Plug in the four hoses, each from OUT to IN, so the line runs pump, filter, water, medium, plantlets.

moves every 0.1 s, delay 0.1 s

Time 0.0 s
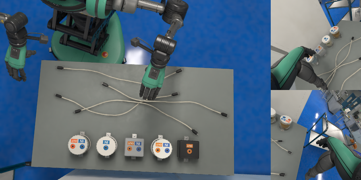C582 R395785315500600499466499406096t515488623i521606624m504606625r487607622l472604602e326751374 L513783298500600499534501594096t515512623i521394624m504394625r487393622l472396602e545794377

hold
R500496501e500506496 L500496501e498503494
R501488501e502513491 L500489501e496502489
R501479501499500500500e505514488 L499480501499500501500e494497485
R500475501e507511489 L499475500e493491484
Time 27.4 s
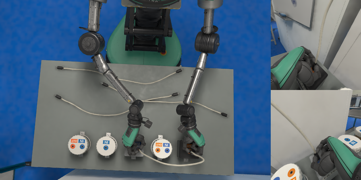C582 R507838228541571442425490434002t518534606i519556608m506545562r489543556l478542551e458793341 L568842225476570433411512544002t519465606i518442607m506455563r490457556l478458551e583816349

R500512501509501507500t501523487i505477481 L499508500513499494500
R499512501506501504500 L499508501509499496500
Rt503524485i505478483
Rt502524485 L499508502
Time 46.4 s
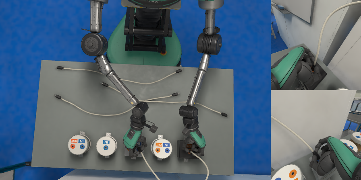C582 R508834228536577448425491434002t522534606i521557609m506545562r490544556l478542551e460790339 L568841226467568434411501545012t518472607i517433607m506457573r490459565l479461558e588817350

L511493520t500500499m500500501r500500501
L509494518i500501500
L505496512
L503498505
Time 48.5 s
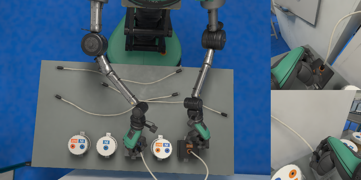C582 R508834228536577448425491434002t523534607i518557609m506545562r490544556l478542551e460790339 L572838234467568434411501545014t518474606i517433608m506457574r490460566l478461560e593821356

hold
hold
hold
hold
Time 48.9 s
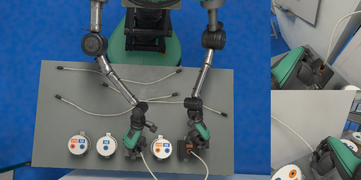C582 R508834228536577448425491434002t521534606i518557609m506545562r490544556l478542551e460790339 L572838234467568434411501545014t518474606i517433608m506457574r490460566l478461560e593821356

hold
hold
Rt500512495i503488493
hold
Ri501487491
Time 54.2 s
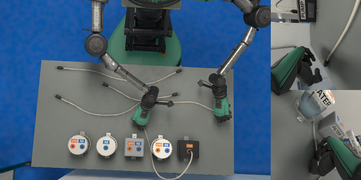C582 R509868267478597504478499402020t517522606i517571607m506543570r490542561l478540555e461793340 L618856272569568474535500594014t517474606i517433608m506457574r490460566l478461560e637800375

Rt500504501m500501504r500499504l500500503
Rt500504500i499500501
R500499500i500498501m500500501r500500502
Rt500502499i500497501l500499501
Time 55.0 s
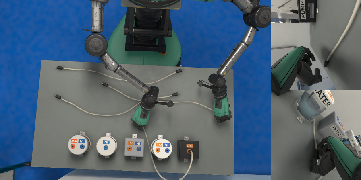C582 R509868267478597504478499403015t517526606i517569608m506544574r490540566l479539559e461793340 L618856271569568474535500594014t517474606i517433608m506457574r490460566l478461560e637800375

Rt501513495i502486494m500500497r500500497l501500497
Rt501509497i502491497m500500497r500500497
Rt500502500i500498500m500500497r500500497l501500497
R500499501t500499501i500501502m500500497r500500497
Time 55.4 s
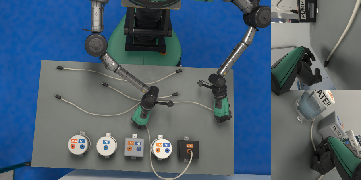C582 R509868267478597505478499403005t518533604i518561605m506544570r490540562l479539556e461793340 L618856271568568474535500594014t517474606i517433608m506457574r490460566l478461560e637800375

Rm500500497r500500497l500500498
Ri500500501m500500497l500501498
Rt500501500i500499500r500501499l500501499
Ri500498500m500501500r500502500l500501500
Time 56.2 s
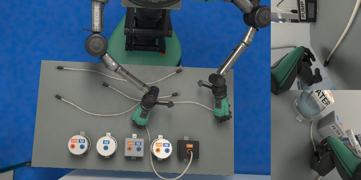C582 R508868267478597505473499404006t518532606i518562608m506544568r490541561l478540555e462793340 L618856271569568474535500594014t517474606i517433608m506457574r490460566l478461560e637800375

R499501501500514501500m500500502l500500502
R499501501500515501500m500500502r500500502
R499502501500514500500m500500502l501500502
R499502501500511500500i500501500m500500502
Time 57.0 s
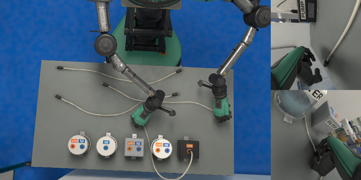C582 R508868268480597511448499414006t517532606i518562607m506544572r490540564l479540558e471795341 L618856271568568474535500594014t517474606i517433608m506457574r490460566l478461560e637800375

Rt501507497i501494498m500500499r500500499
Rt502515493i502487494m500500497r500501498l500500498
Rt503521488i504480488m500500497r500500497
Rt502521487i504480487m500500497r500500497l500500498
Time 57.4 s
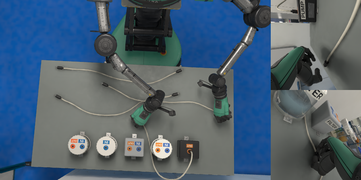C582 R508868268480597511449499414001t518535605i518560606m507544570r491541563l479540556e471795341 L618856271568568474535500594014t517474606i517433608m506457574r490460566l478461560e637800375

Rm500500497r499500497l501501498
R500501500m500500497r499500497l501501498
Rm500500497l500501498
Rt503520488m500500497r500501497l500500498
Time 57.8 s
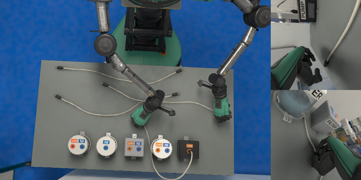C582 R508868268480597511448499414000t517537605i519559606m507544566r490540559l479541554e471795341 L618856272568568474535500594014t517474606i517433608m506457574r490460566l478461560e637800375

hold
Ri504479487m500501498l500501498
hold
Rm500501499r500501499
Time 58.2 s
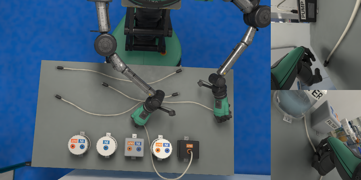C582 R508868267480597511449499414000t517537605i518559607m507544563r490541557l478541552e471795341 L618856272569568474535500594014t517474606i517433608m506457574r490460566l478461560e637800375

hold
hold
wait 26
R500495500
R500486500
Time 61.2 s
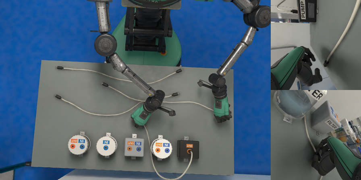C582 R508868268480597511449499414000t517537605i518559607m507545563r490542556l478542551e471795341 L618856272568568474535500594014t517474606i517433608m506457574r490460566l478461560e637800375

R499471500499498497500t503519488i504480488r500501499
R497459502497497494500t502515491i503484491m500501499l500501499e465481494
R495450502495496490500t502511494i502488493m500501498r499501498e456478496
R495445503495495488500t502513493i502486492m500500499r499501499l500500499e455479500
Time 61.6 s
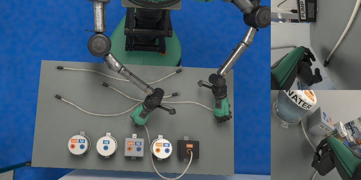C582 R508855268485599507451499413001t517537605i519559608m507546562r490543556l478542551e458788339 L618856271568568474535500594014t517474606i517433608m506457574r490460566l478461560e637800375

R494443503495494487500t502515492i503484491e456481504
R492444505495494488500t503518490i503482489m500499501r500500501e459482507
R489445506495494489500t503520488i501481487m500500501l501500501e461483509
R486446508495495490500t504522486i503479485e464484511
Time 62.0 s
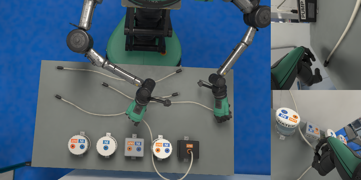C582 R505831269503600498459500409000t516537605i519559608m507545562r490543555l478542550e440780341 L618856271569568474535500594014t517474606i517433608m506457574r490460566l478461560e637800375

R483452510497496492500e467486513
R482458510498497494500e472487513
R486471508499498496500e480491510
R492481505499499497500t505520488i504480487
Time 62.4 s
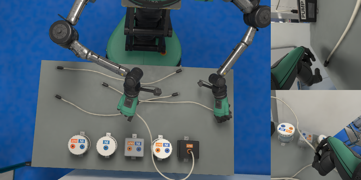C582 R499812273514599494464499407000t516537605i519559608m507545562r490543556l478542551e429775346 L618856271569568474535500594014t517474606i517433608m506457574r490460566l478461560e637800375

R497491502t504518490i503482489
Rt504514493i503486492m500500499r500501499l500500499
Rt503510495i502489494
Ri502489494r500500499
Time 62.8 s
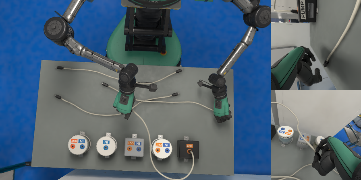C582 R497809274516598493464499407001t517536606i518559608m507545562r490544556l478542550e427774347 L618856271568568474535500594014t517474606i517433608m506457574r490460566l478461560e637800375

hold
R499500501
R496501502500500501500
R491503504500500502500
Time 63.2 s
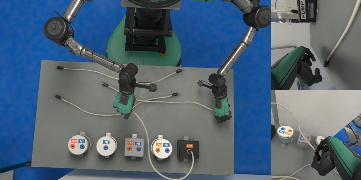C582 R497809274516599493464499407001t517536606i518559608m507545562r490543555l478542550e427775348 L618856271568568474535500594014t517474606i517433608m506457574r490460566l478461560e637800375

R482506509501500503500
R472509514502501505500
R463512517503501506500
R458514519503500507500e475499522
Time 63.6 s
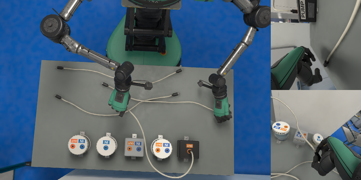C582 R488812278510599495463499407001t517536606i518559608m507545562r490543555l478542550e420775353 L618856271568568474535500594014t517474606i517433608m506457574r490460566l478461560e637800375

R458519520504500508500e476499523
R460523519504501509500m500500501r500500501l500500501e479501522
R466531516504501509500t502512494i503488493e485505518
R472537513504501508500t502511495i502489494e490508514
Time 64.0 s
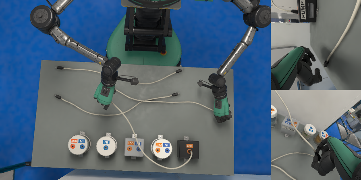C582 R470821287498600500463499407001t517536606i518559608m507545562r490543556l478542550e411776362 L618856272568568474535500594014t517474606i517433608m506457574r490460566l478461560e637800375

R479544510503501508500e496511508
R486548507503500508500e501514502
R492550504503500507500e506516497
R496551503502501506500e509518494
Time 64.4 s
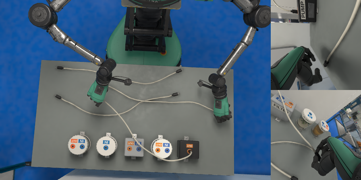C582 R461840291486599505462500407001t517536606i518559608m507545562r490543556l477542551e411782364 L618856272568568474535500594014t517474606i517433608m506457574r490460566l478461560e637800375

R497549502502501506500t502513493i503487493e511518493
R497546501502500506500t502516491i503485491e512517493
R498535501501500504500t503518489i502483489
R499526501t504519488i500482488
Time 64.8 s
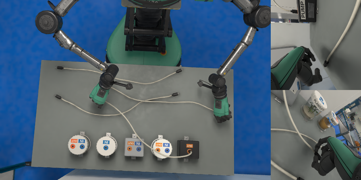C582 R460860291478597509462500408000t516537606i521558608m507545563r490543556l477542551e415789361 L618856271569568474535500594014t517474606i517433608m506457574r490460566l478461560e637800375

R500517501500500501500i502481487
R500511500t504516491i503484490r500500499
R501506500t503512493i503488492m500499501r500499501l501499501
R500502500t502502499i500498497m500498506r500500503l501498505
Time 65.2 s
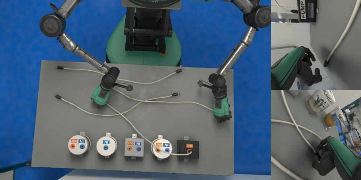C582 R459867291477597509461499408000t516537606i519558608m507545563r490543556l478542551e417791361 L618856271569568474535500594014t517474606i517433608m506457574r490460566l478461560e637800375

Rt501492500i496507499m500499507r500496506l501498507
Rt501490501i493510501m500498508r500498507l500499504
Rt500490502i496509501m500500506l500500502
Rt500495501i498504501r500501503l500500502
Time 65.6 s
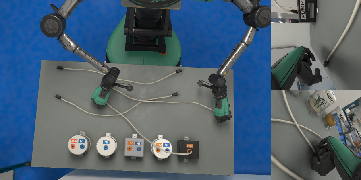C582 R459868291477597509461499408011t517528606i518566608m507543571r490540563l478540557e417791361 L618856271569568474535500594014t517474606i517433608m506457574r490460566l478461560e637800375

Rt500499500i500501500m500501502r500500502
hold
hold
Rr500500501l501499501
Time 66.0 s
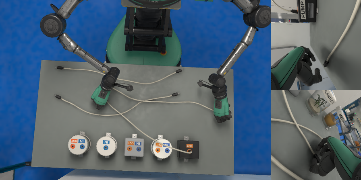C582 R459867291477597509462499408015t517526607i517568608m507544574r490540565l478540559e417791361 L618856271568568474535500594014t517474606i517433608m506457574r490460566l478461560e637800375

hold
hold
hold
R500497500501502502500
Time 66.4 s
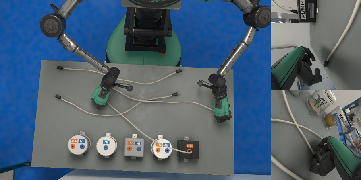C582 R459867291477597509461499408015t517526607i517568608m507544574r490540566l479539560e417791361 L618856271568568474535500594014t517474606i517433608m506457574r490460566l478461560e637800375

R501494500503504505500
R502491499506506509500
R502489499508507512500
R502488499509508514500
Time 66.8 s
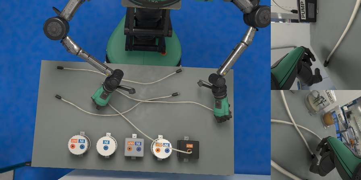C582 R459864292467593518454501411015t517526607i517568608m507544574r490540566l479539560e423791355 L618856271569568474535500594014t517474606i517433608m506457574r490460566l478461560e637800375

R501490501509509514500
R501492502509509514500
R500493502509508514500e528499483
R500494502508508514500e528499484
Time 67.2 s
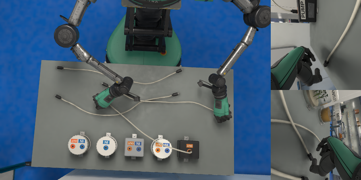C582 R459860293453581535443502418015t517526607i517568608m507544574r490540566l479539560e434792348 L618856271569568474535500594014t517474606i517433608m506457574r490460566l478461560e637800375

R501494502508508513500
R501495502507506510500
R500496501504504507500
R499498501502502504500
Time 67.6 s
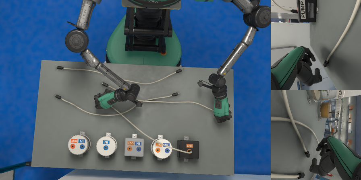C582 R459857294445569547435500424015t517526607i517568608m507544574r490540566l479539560e443792344 L618856271568568474535500594014t517474606i517433608m506457574r490460566l478461560e637800375

hold
hold
R501500500
R501501500
R501506500
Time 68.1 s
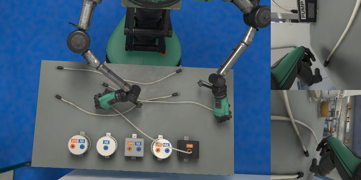C582 R459857294445568548435500424015t517526607i517568608m507544574r490540566l479539560e444792344 L618856271569568474535500594014t517474606i517433608m506457574r490460566l478461560e637800375

R501512501500499500500
R501517501
R500519501499499500500
R500516500499499500500
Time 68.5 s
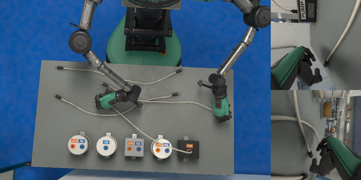C582 R459863294444568547435500424015t517526607i517568608m507544574r490540566l479539560e446796344 L618856271568568474535500594014t517474606i517433608m506457574r490460566l478461560e637800375

R500512500
R500506500
R500502500
hold
